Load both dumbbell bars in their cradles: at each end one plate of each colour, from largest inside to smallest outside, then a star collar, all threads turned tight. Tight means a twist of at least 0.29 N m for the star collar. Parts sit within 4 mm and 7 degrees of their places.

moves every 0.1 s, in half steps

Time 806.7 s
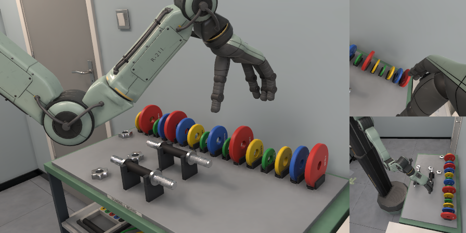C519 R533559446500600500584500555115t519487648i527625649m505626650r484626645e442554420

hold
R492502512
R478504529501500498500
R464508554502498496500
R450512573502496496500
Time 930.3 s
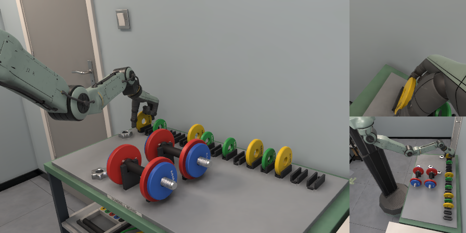C519 R456621597485598514570500572058t519503651i520607652m508553578r487550570e419564482

Rt500500501i501500500
Rt501500500i500501500
Rt500501500i500501500
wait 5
Rt500501500
hold
Ri500499500
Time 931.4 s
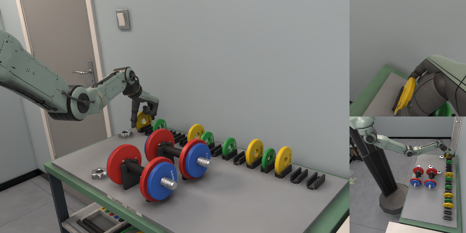C519 R456621597485598514570500572060t519502651i520608652m508553578r487550570e419564482

Ri501498500
Ri501498500
Ri500497500
Ri500496501
Ri500495501
Ri500494501
Rt500502500i500493501
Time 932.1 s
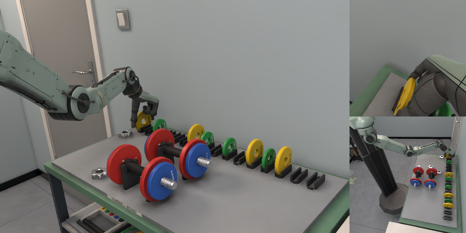C519 R456621597485598514570500572059t519501651i520605653m508553578r487550570e419564482

Rt501503500
Rt501504500
Rt501505501
Rt501506501
hold
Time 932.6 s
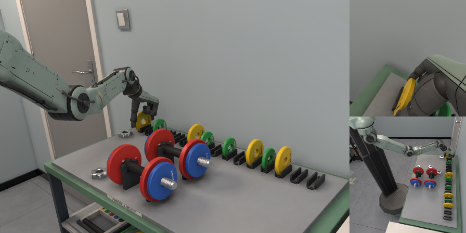C519 R456621597485598515570500572059t520501651i520605653m508553578r487550570e419564482

hold
Ri500495500
Rt499506500
Ri500496500
Rt499505501
Rt500505501i501495501
Ri501494501
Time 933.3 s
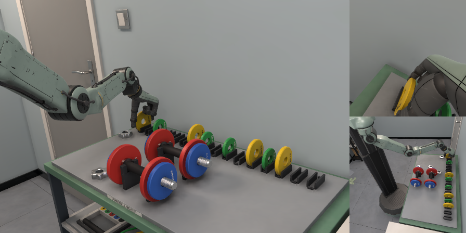C519 R456621597485598514570500572058t519502650i520605653m508553578r487550570e419564482

hold
Ri500493501
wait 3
Ri500493501
Ri500494501
Ri500495501
hold
Ri500496500
hold
hold
Ri500496501
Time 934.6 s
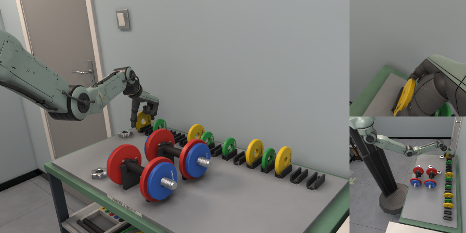C519 R456621597485598515570500572061t520500650i520606653m508553578r487550570e419564482

Rt500507501
Ri500498500
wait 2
Ri500498500
Ri500499500
hold
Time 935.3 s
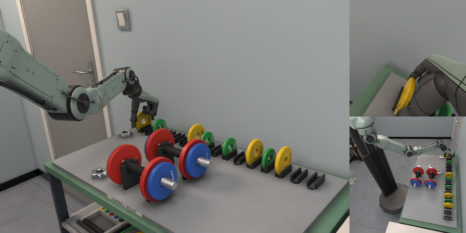C519 R456621597485598514570500572058t520503651i520607653m508553578r487550570e419564482

hold
R500488500i500499500
R500472500
R503444499i500498500
R504422491i500497500
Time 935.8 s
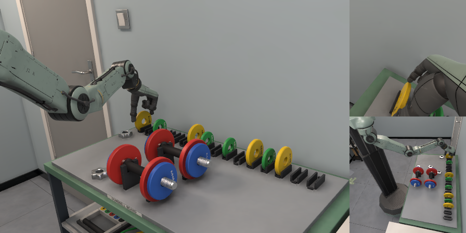C519 R456615597485598515570500572055t520505651i520607652m508553578r487550570e419564482

R514414471t500498500i500502500m500499502r500499501
R525416450499498502500t500490499i500510499m500499506r500498505
R532418440t500487498i500513498m500500507r500499507
R534420437t500489498i500511498m500500507r500499507
R533424434t500493498i500507498m500501505r500500505
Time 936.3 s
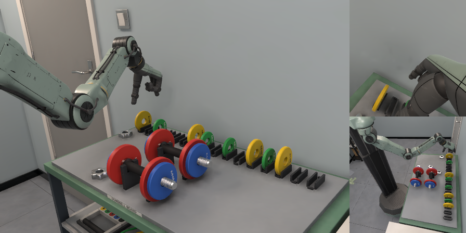C519 R463592584485598515570499572072t520494650i520618651m508552585r487549577e423568477

R538426429t500496499m500500504
R541438422t500497499i499504499
R545452415
R548470410
R549484406
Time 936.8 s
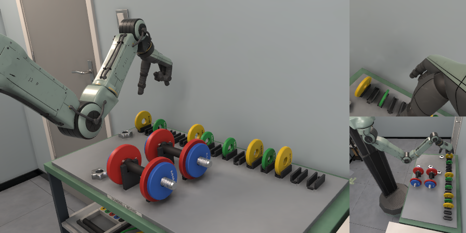C519 R474576563485598515569499572079t520490648i519622649m508552589r487549579e430572469

R551494403
R549498402
R549500402
R551500403
R550500404
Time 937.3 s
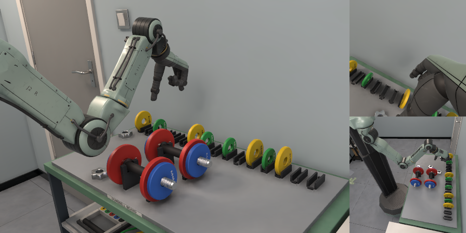C519 R489575533485598515569500572079t519489648i519623649m508552589r487549579e436578455

R551502403
R550502404
R550500404
R550500404
R550500404
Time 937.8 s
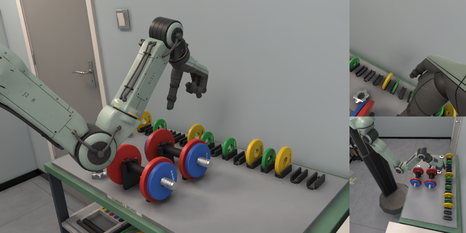C519 R503575507485598515569500572079t519489648i519623649m508552589r487549579e443581441

R550500404
R550500404
R549502406
R548508405
R547526412
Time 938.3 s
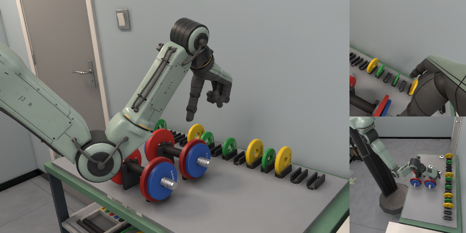C519 R517577480485598515569500572079t519489648i519623649m508552589r487549579e449581429

R541548422
R527574446
R515592470
R505602489
R500600500
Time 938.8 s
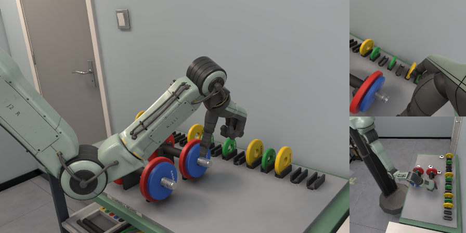C519 R523600470484598514569501572079t519489648i519623649m508552589r487549579e443586420

R493586505
R487566512
R483548516
R482534518
R489516512
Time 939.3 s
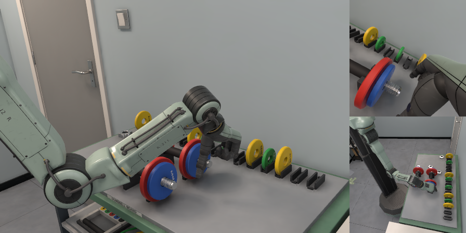C519 R519615473485598514569501572079t519489648i519623649m508552589r487549579e434591419

R496506503
hold
hold
R521494504501500498500t500504501i500496501
R543488508t500506502i500494502
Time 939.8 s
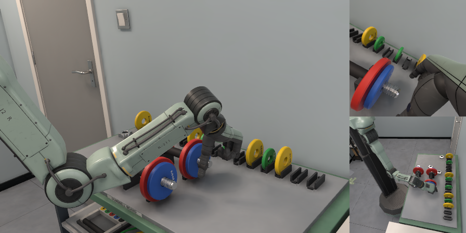C519 R521615474485598514569500572078t520490648i519622649m508552589r487549579e434590419

R568484512500500496500t500516503i500484503m500500498r500500498
R587482515499500493500t500503500i500498500m500501500r500500501
R593478515501502494500t500507501i500493501m500500499r500500499
R596476515501502494500t500492498i500507498m500500501r500500501
R597478515500500491500t499500500i500499500
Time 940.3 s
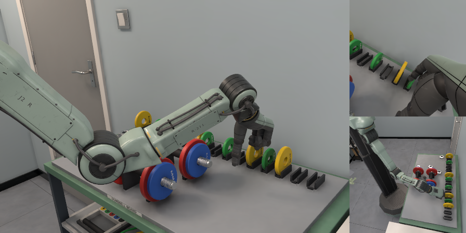C519 R546609478490598515569497572066t520498650i519614651m508552589r487549579e453580424

R597478515500500491500t500510501i501489501m500500498r500500498
R593478515500502491500t500499500i501500500m500500501r500500501
R585480514t500495499i500507499
R564484510501500494500
R544488506501500494500
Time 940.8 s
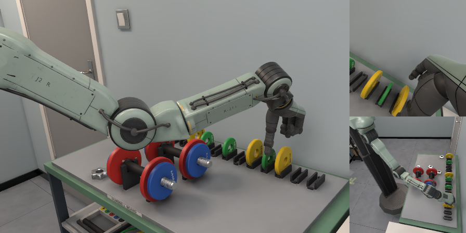C519 R569604482494599515569493572070t519496649i520617650m508552590r487549580e471563428

R521494502
R506498501
hold
hold
R505520507
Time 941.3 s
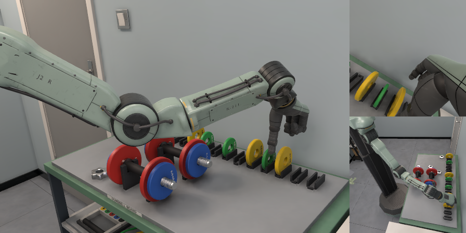C519 R571604482496599515569492572070t519495649i520617650m508552590r487549580e473561428

R512542513
R511558510
R506562505
R501556503
R500542500
